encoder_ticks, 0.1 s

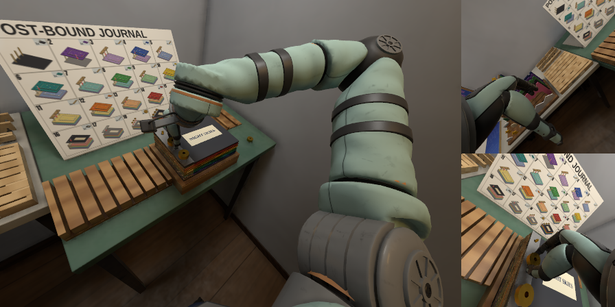R joints 140 84 -112 132 -130 83 -112, 508 -217 115, -2 1 -100, 97 -22 -2, 9, tips 12 24 104, 13 56 105, 5 36 57. L joints 91 105 -30 134 132 -106 93, 430 271 233, 0 0 -100, -100 0 0, 81, tips 13 10 103, 18 -89 104, 3 -90 105. Torso joints 110. Base. Head -44 32. Camera 223 -62 411, 41 -59 -69, -66 -72 22
3642,3004,776,3549,564,2991,779,9,12,24,104,13,56,105,5,36,57,3079,3242,1709,3567,3548,844,3103,81,13,10,103,18,-89,104,3,-90,105,110,0,0,2048,1545,2406

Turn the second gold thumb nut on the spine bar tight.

3671,2874,756,3492,560,3209,1009,0,14,35,101,14,46,102,5,36,55,3079,3242,1709,3566,3549,844,3103,81,13,10,103,18,-89,104,3,-90,105,110,0,0,2048,1545,2407
